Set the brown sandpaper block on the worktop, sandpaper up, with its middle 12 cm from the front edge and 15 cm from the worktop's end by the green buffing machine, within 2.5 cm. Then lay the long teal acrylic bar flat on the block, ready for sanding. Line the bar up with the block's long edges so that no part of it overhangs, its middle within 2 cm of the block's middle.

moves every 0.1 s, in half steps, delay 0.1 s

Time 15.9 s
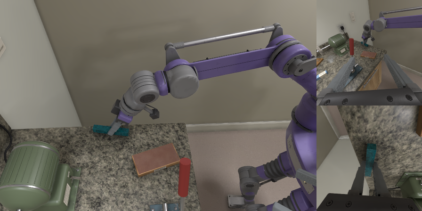C549 R463658362452588505490500401018e594595384 L557598289435536567573505568080e661561329

R566444455502474501500
R583464446500472500500
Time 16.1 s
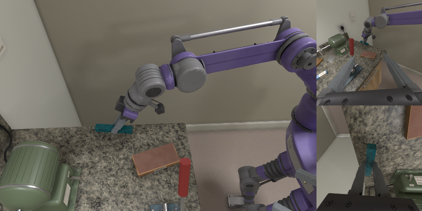C549 R470652358452588500499500400018e600588385 L557598289435536567573505568080e661561329

R590482444500470500500
R593494443500470500500
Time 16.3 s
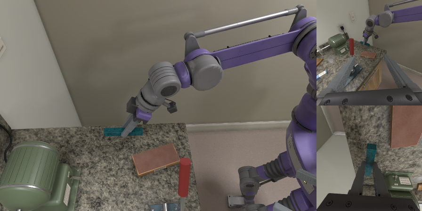C549 R479650352452588495510500401018e608580386 L557598289435536567573505568080e661561329

R593502443501472498500
R593508441501472498500
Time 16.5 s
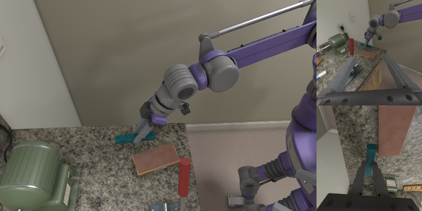C549 R489650345453588490521501402018e615575386 L557598289435536567573505568080e661561329

R576518450501474498500
R547532468498480499500
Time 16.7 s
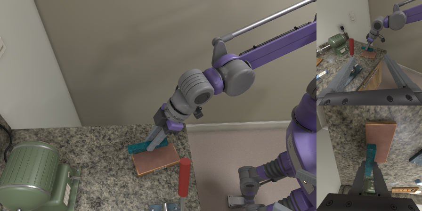C549 R498651340454588486530501405018e620572387 L557598289435536567573505568080e661561329

R521530486498488499500
R507516496
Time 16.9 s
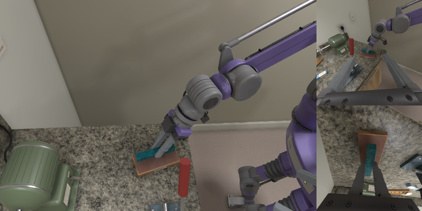C549 R500655338455587483535500406018e620571387 L557598289435536567573505568080e661561329

R502504501501498498500
R500500500
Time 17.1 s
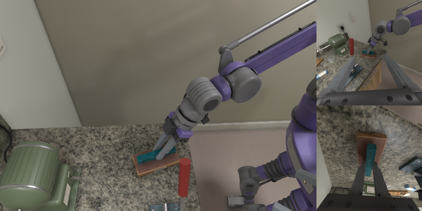C549 R501656338455588483536500407018e620571387 L557598289435536567573505568080e661561329

hold
hold
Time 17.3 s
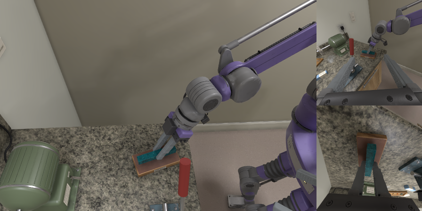C549 R501656338456588483536500407018e620571387 L557598289435536567573505568080e661561329

R499508502
R499516502
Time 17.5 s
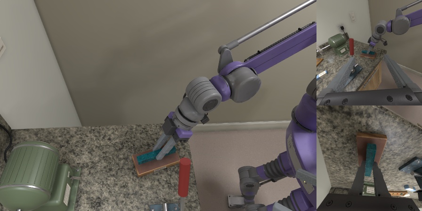C549 R501656338456588483536500407018e620571387 L557598289435536567573505568080e661561329

R500514500
R500510500
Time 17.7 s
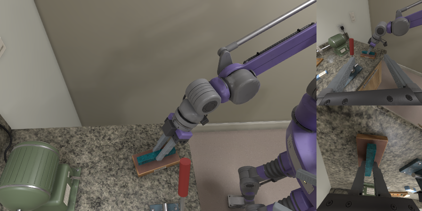C549 R501658338455588483536500407018e619572387 L557598289435536567573505568080e661561329

hold
hold
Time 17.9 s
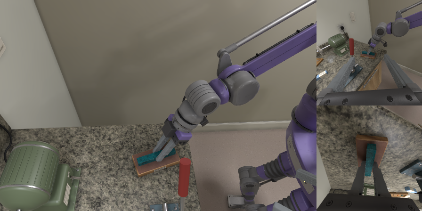C549 R501659338455588483536500407018e619572387 L557598289435536567573505568080e661561329

hold
R498500499500500500540
R500500500500500500540
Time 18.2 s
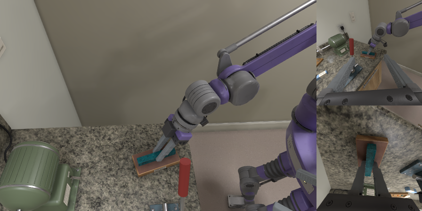C549 R500659338455588483536500407021e619572387 L557598289435536567573505568080e661561329

R500500500500500500540
R500500500500500500540
